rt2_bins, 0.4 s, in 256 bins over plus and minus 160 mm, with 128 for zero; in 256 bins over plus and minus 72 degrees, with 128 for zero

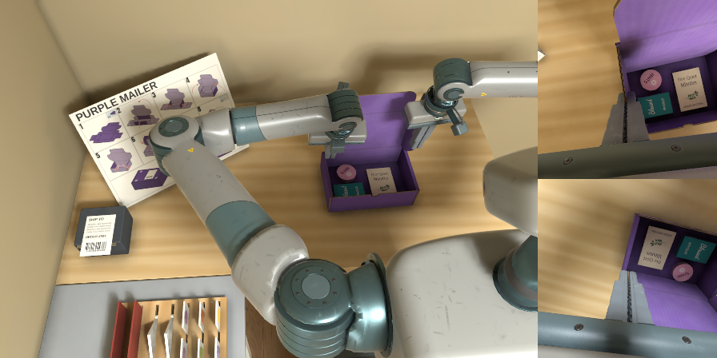R 582 -111 166, 14 1 -99, -9 100 0, 2. L 577 114 160, 30 -2 -95, -8 -100 0, 2. Base. Camera -111 297 1081, 56 -2 -83, -8 -100 -3

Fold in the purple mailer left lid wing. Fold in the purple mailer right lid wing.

0 131 134 107 133 95 113 255 132 121 107 123 95 142 255 128 128 128
